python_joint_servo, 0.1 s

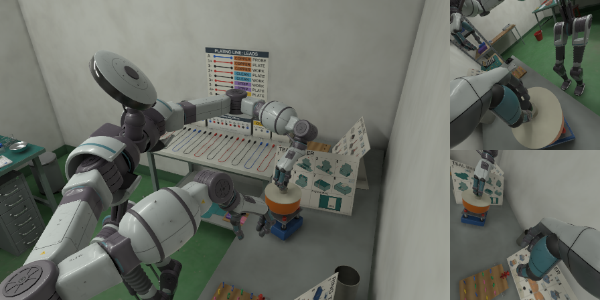R joints 122 76 -93 132 83 -63 31, 547 -241 404, 0 0 -100, 87 50 0, 44, tips 21 26 153, 34 90 155, 9 91 155. L joints 100 54 -86 95 122 -82 -80, 630 227 265, -1 1 -100, 47 88 0, 24, tips 22 -35 153, 34 -80 154, 8 -80 154. Torso joints 523. Base. Camera 648 -963 1127, -20 84 -51, 98 21 -3
right.servo_j([2.126, 1.320, -1.626, 2.307, 1.442, -1.104, 0.533])
right.gripper.move(0.044)
right.move_thumb(0.021, 0.026, 0.153)
right.move_index(0.034, 0.090, 0.155)
right.move_middle(0.009, 0.091, 0.155)
left.servo_j([1.740, 0.946, -1.502, 1.657, 2.134, -1.427, -1.400])
left.gripper.move(0.024)
left.move_thumb(0.022, -0.035, 0.153)
left.move_index(0.034, -0.080, 0.154)
left.move_middle(0.008, -0.080, 0.154)
torso.move(0.523)
base.move(0.000, 0.000, 0.000)

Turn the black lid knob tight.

right.gripper.move(0.045)
right.move_thumb(0.021, 0.025, 0.153)
right.move_index(0.034, 0.091, 0.155)
left.servo_j([1.734, 0.977, -1.497, 1.691, 2.119, -1.354, -1.299])
left.gripper.move(0.025)
left.move_index(0.034, -0.081, 0.154)
left.move_middle(0.008, -0.081, 0.154)
